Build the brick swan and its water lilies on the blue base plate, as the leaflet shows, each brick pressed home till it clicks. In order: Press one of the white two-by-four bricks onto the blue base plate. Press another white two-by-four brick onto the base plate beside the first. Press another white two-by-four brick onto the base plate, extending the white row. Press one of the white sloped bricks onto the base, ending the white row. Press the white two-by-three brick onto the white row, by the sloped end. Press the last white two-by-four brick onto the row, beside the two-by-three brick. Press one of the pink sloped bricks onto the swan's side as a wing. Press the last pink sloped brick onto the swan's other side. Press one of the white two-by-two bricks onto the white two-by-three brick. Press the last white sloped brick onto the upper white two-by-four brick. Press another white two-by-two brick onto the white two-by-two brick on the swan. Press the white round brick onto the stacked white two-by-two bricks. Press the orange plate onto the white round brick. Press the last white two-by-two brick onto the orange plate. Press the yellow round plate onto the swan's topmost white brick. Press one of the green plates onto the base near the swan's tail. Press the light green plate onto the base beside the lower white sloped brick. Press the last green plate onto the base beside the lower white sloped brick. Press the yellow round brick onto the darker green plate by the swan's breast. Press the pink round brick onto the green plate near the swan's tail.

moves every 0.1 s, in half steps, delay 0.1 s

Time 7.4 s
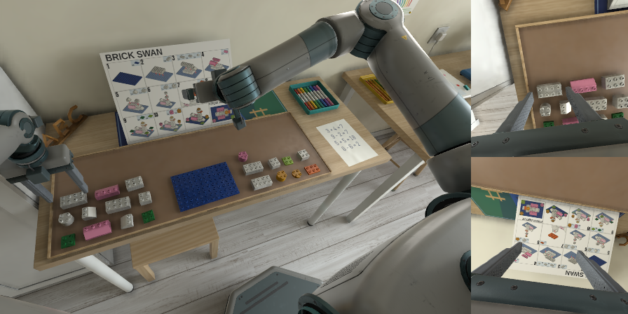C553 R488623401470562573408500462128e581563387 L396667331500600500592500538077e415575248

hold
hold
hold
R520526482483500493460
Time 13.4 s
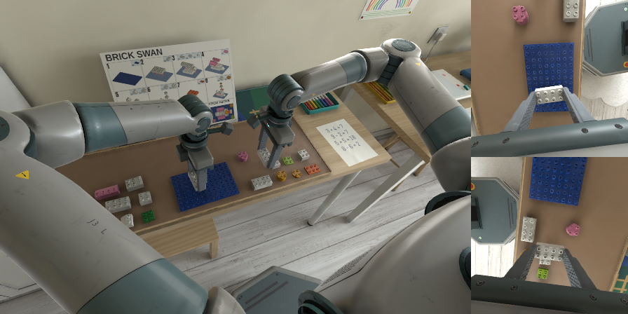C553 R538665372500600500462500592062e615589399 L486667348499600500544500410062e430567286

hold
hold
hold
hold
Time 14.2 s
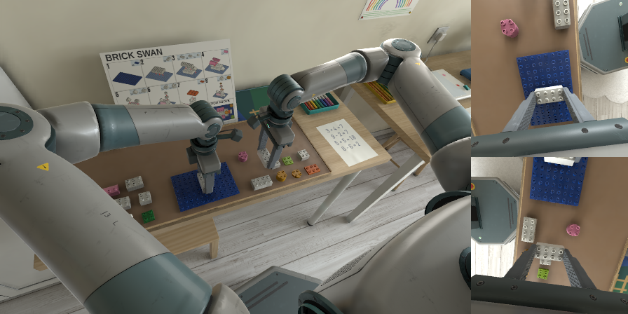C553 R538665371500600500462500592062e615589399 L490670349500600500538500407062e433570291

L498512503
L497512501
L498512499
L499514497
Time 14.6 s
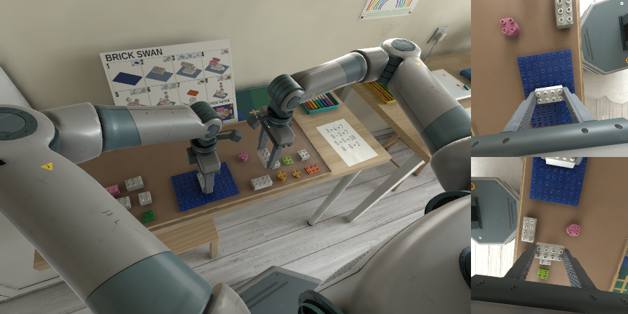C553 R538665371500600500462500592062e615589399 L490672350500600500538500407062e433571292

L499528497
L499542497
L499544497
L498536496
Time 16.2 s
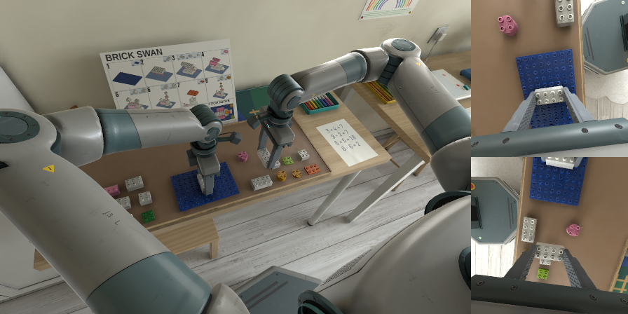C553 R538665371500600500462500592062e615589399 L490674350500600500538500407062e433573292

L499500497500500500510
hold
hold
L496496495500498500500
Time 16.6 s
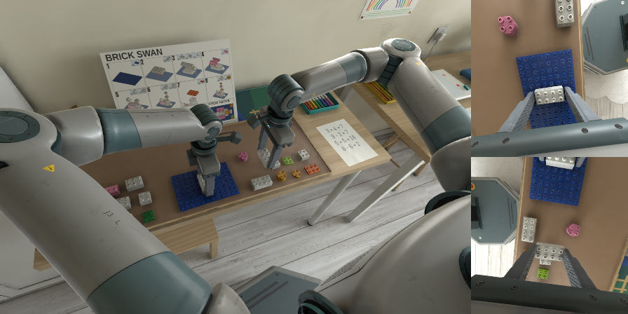C553 R538665371500600500462500592062e615589399 L490674350500600500538500407072e433573292

L481476489500486500500e504484501
L459456482500472500500e491468477
L421452470500446500500
L390466458500422500500
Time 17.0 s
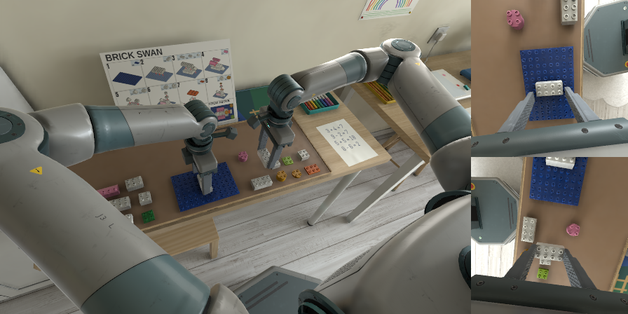C553 R538665371500600500462500592062e615589399 L486669348500600500547500412072e431570289

L369484451500406500500
L360496450500402500500e460502417
L358500449500400500500e468500422
L357502450500400500505
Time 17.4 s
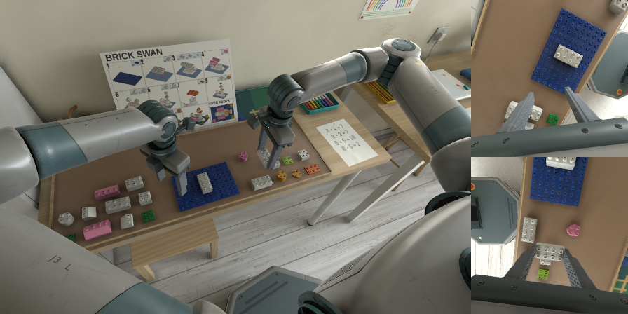C553 R538665371500600500462500592062e615589399 L463665340500600500587500450072e422568271

L360502450499400502500
L361504451499404502500
L378510455499414502500
L400516462500430500500
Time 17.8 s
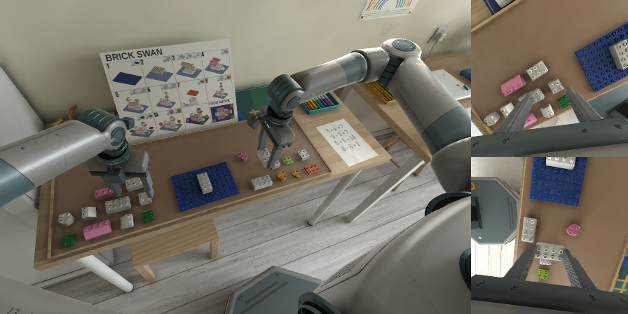C553 R538665371500600500462500592062e616589399 L439665332500600500600500509077e416570253

L439514475500456500500
L472508488
hold
L498502499
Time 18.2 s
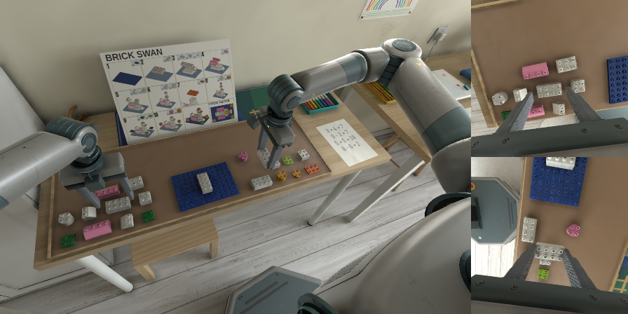C553 R538665371500600500462500592062e616589399 L428667328501600500594499534077e414573245

hold
L499506497
L501524496
L501544496
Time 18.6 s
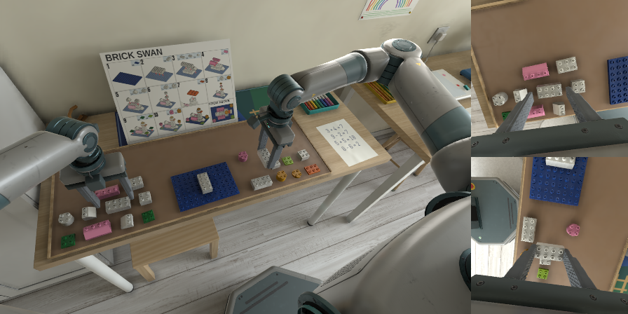C553 R538665371500600500462500592062e616589399 L428668328500600500594500534077e414573245

L498548496
L499536497
L499520497
hold
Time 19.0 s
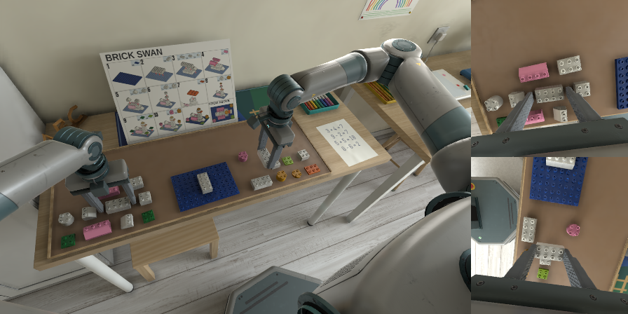C553 R538665371500600500462500592062e616589399 L428674328500600500594500534077e414576247

hold
L499502497500500500474
hold
hold
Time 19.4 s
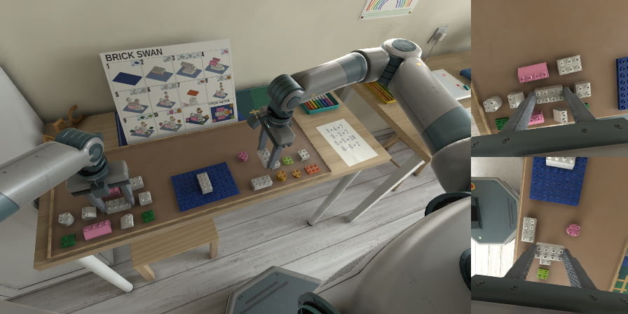C553 R538665371500600500462500592062e616589399 L428675328500600500594500534062e414577247

hold
hold
hold
L509472501502508501500
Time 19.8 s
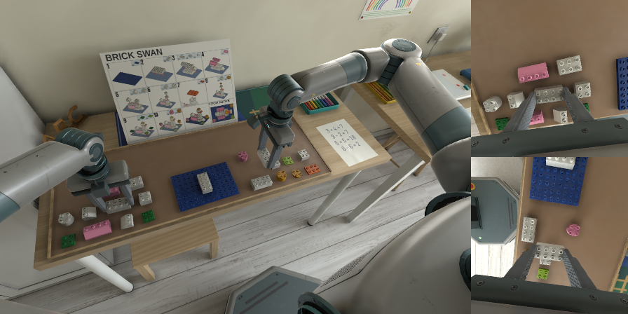C553 R538665371500600500462500592062e616589399 L428675328500600500594500534062e414577247

L524444507502522501500
L558432518500550500500
L591444526500576500500e522460574
L615468533497594501500
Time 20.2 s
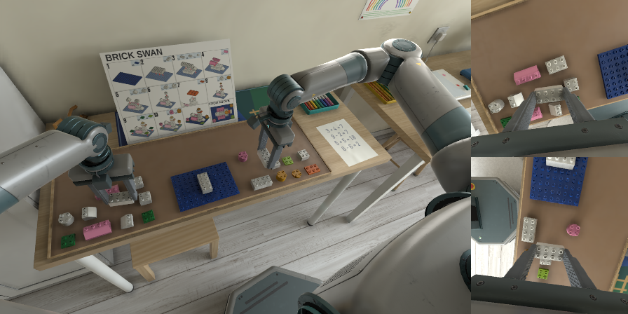C553 R538665371500600500462500592062e616589399 L434666330500600501599500516062e415574247

L624484539500600500500
L625498540500602500500
L624502539501604498500e540496615
L625504537501604498500e546494617
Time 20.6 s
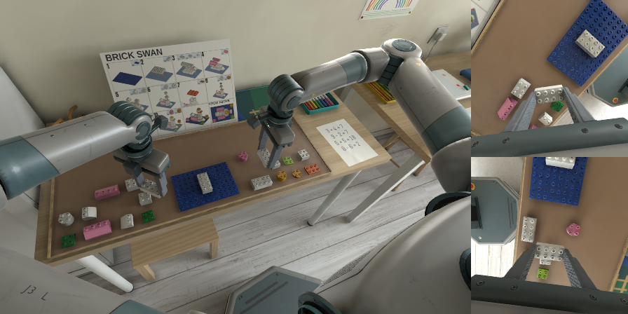C553 R538665371500600500462500592062e616589399 L456663338499600500590501456062e418569261

L623506536501602498500
L608518530500588500500
L585528525500570500500
L551524514501542498500
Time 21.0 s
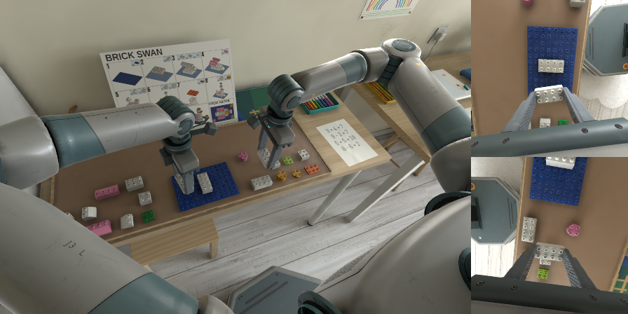C553 R538665371500600500462500592062e615589399 L477665344499600500550500413062e425569277

L521514505501520498500
L504504498
hold
hold
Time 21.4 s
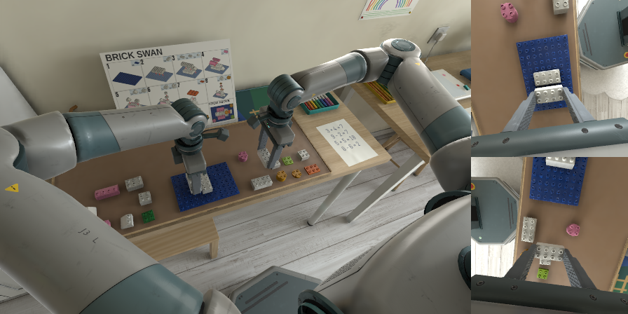C553 R538665371500600500462500592062e615589399 L481667346500600500538500407062e427571283

L501516498
L504528501
L504534501
L504528501
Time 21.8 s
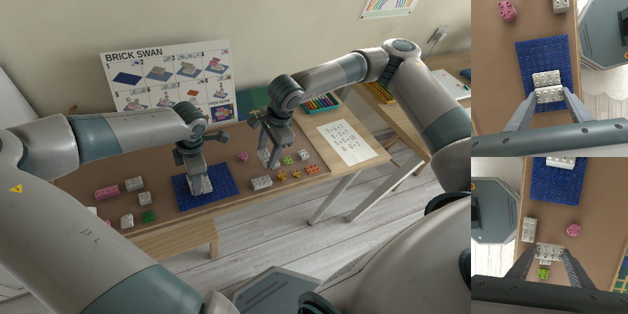C553 R538665371500600500462500592062e615589399 L482670346500600500538500407062e428572284

L501518498
L499516497
L498528496e513512526
L498542496
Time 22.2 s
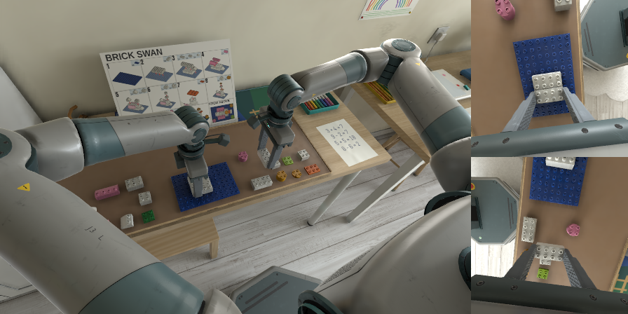C553 R538665371500600500462500592062e615589399 L482673347500600500538500407062e428574285

L498544496
L498536496
L498520496
L499504494
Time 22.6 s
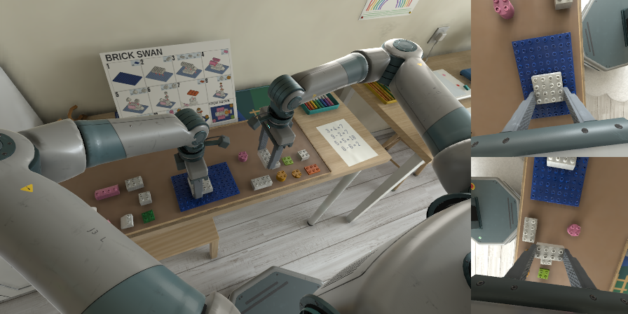C553 R538665371500600500462500592062e615589399 L482674347500600501538501407063e428575286

L499500494
hold
hold
hold
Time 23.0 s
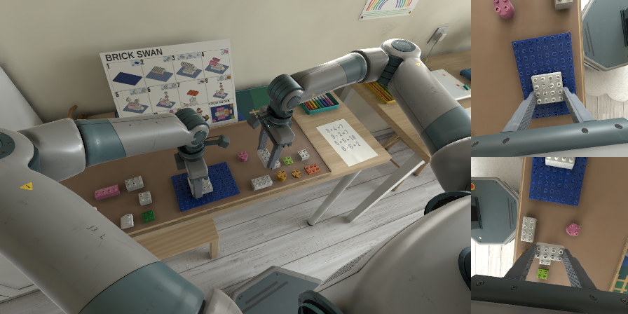C553 R538665372500600500462500592062e615589399 L482674347500600500538500407062e428575285

hold
L499500497
hold
L498500499500500500510
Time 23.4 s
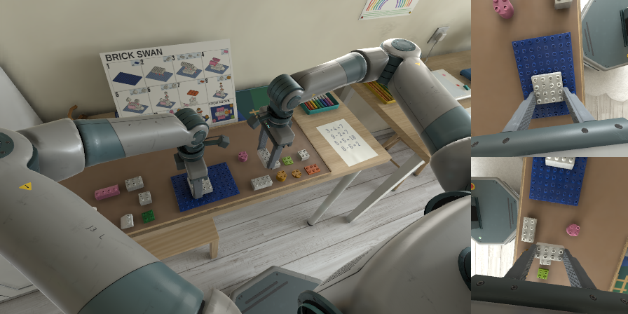C553 R538665371500600500462500592062e615589399 L482674346500600500538500407062e428575285

R490502493 L499500497
R479502488 L499498497
R471502482
R468502483 L498498496
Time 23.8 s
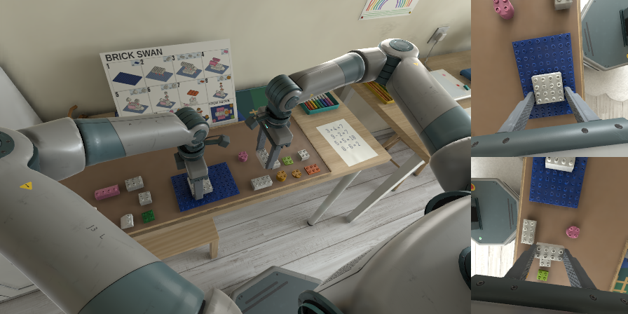C553 R536665370500600500462500592062e614589399 L482674346500600500538500407072e428574285

R470504484 L484482491
R466504482 L466464486
R437506469e445506491 L430462474500502500500
R399506452e406506481 L396474460500504500500e469490435
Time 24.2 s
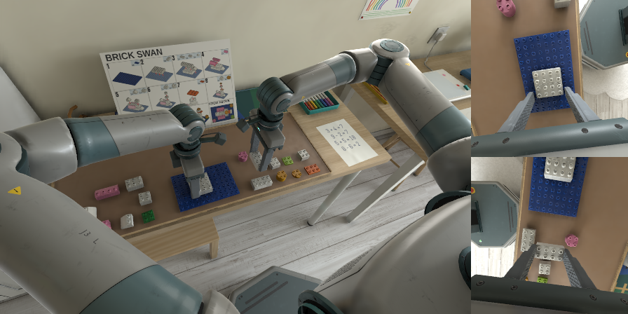C553 R531665368500600500462500592062e607589399 L479670345500600500538500407072e427573283

R371508438e377510471 L371490450e463498419
R363510435e375516463 L361498448500504500500
R377510439e390516458 L363500449
R395508452 L364502450500504500473
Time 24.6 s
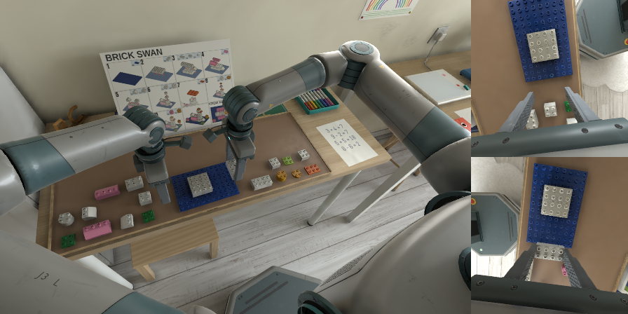C553 R509666358501600500462500592062e586590393 L457667337500600500536500407072e419572265

R433506471 L365502453499504502500
R467504487 L363502452499504502500
L364502450499504502500e489512449
L367502450e492512455
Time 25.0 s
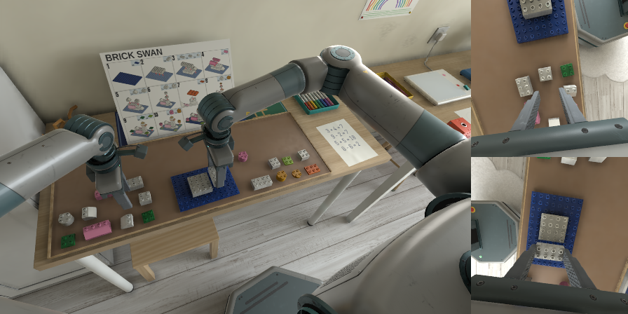C553 R498667353500600500462500592062e572591387 L433667329501600500533500406045e415575248

L378504455502504501500e495506468
L398502461
L433500473501502503500
hold
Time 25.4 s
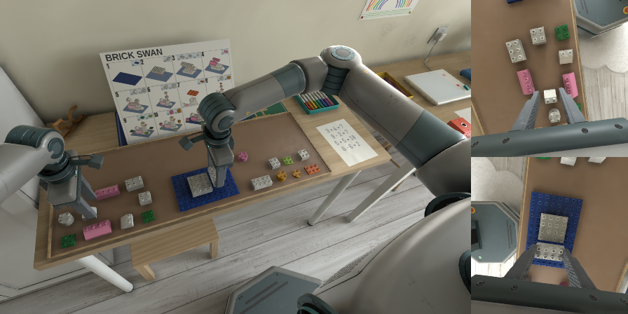C553 R498667353500600500462500592062e573591388 L413667322501600500531500405045e413578237

hold
R499502497 L498502499
hold
L499506497
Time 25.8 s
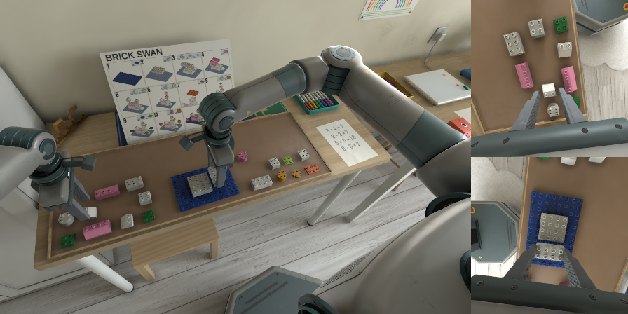C553 R498667353500600500462500592062e573591388 L410667321500600500531500405045e413578236

R496514495 L499524497
R492526494 L499544497500498500500
R492532494 L499548497
R493528495 L499538497
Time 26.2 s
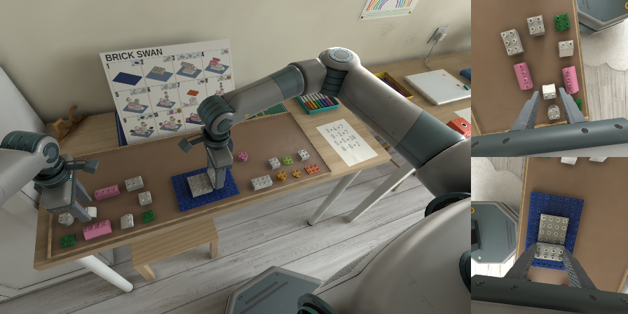C553 R497670353500600500462500592062e572592387 L410672321500600500532500405045e413579237

R498520496 L499520497
R499516497 L499510497
R499526497
R501540498
